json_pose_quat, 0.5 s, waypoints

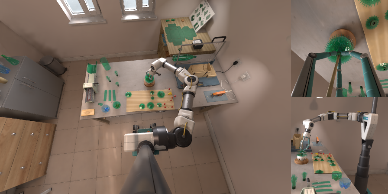R 709 -102 139, 24 14 -96, -53 85 -1, 18, tips 0 -16 200, 12 7 199, -14 7 199. Base. Camera 45 -10 1154, 37 -2 -93, -7 -100 0
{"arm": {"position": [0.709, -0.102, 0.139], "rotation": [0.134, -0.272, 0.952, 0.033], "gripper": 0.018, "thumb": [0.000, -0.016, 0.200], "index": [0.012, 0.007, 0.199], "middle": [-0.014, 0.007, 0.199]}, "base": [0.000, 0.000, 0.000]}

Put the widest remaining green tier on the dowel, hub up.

{"arm": {"position": [0.709, -0.102, 0.134], "rotation": [0.135, -0.272, 0.952, 0.032], "gripper": 0.021, "thumb": [0.000, -0.018, 0.200], "index": [0.013, 0.008, 0.199], "middle": [-0.016, 0.008, 0.200]}}
